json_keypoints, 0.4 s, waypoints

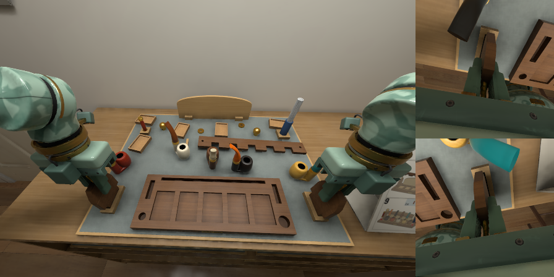R 363 -258 85, -14 0 -99, 0 -100 0, 12. L 364 249 85, -14 0 -99, 0 -100 0, 12. Base. Camera 220 2 411, 68 2 -73, 3 -100 0
{"right": {"points": [379.7, -258.8, 204.2, 363.0, -242.6, 85.4, 363.0, -274.1, 85.3]}, "left": {"points": [380.9, 249.5, 203.7, 364.3, 233.4, 84.9, 364.2, 264.9, 84.8]}, "base": [0.0, 0.0, 0.000]}

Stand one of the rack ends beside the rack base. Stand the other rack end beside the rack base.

{"right": {"points": [395.3, -203.5, 236.5, 378.6, -192.9, 117.7, 378.4, -212.9, 117.6]}, "left": {"points": [394.4, 192.5, 235.9, 377.8, 182.2, 117.0, 377.8, 202.2, 117.0]}, "base": [0.2, 0.0, 0.000]}
